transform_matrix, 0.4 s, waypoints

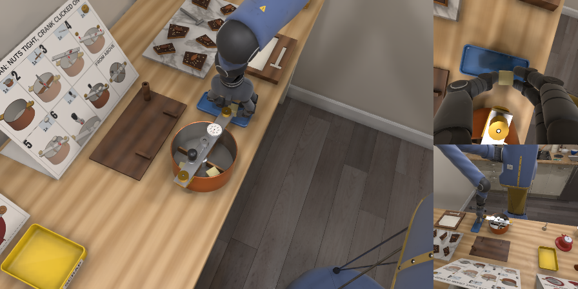R 716 -184 56, 3 -29 -96, -96 -28 5, 26, tips 0 -25 176, 15 24 178, -15 24 178. Camera 467 454 901, 22 -50 -84, -86 -50 7
matrix: 0.282 -0.959 0.031 0.716 -0.917 -0.279 -0.286 -0.184 0.283 0.052 -0.958 0.056; gripper: 0.026; thumb: 0.000 -0.025 0.176; index: 0.015 0.024 0.178; middle: -0.015 0.024 0.178

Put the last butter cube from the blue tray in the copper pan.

matrix: -0.146 -0.989 0.037 0.717 -0.962 0.134 -0.239 -0.175 0.231 -0.070 -0.970 0.142; gripper: 0.012; thumb: 0.000 -0.018 0.174; index: 0.015 0.018 0.176; middle: -0.015 0.019 0.176
